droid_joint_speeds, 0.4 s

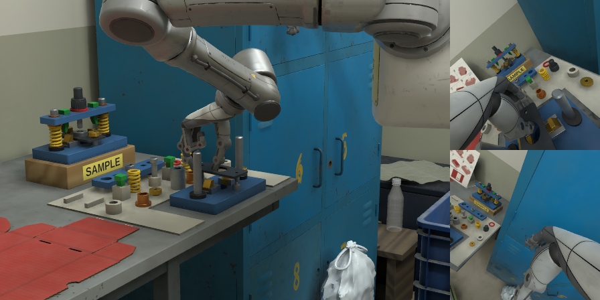R joints -30 74 69 131 -89 103 -141, 288 -456 312, -11 12 -99, 94 -31 -14, 104, tips 9 -10 133, 25 112 135, 7 113 135, -11 113 131. L joints 91 21 -111 126 28 -78 123, 467 -110 61, 6 -2 -100, -94 34 -7, 30, tips 15 -27 134, 25 -73 135, 7 -74 135, -11 -47 60. Torso joints 706. Camera 89 1317 466, 22 -94 -25, -97 -23 -1

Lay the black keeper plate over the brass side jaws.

[0.00, 0.00, 0.00, 0.00, 0.00, 0.00, 0.00, 0.00, 0.000, 0.000, 0.000, 0.000, 0.000, 0.000, 0.000, 0.000, 0.000, 0.000, 0.000, 0.000, -0.04, 0.03, 0.03, -0.05, 0.06, 0.13, -0.05, 0.85, -0.002, 0.002, 0.002, 0.000, 0.000, 0.000, 0.000, 0.000, 0.000, 0.000, 0.000, 0.000, 0.000]
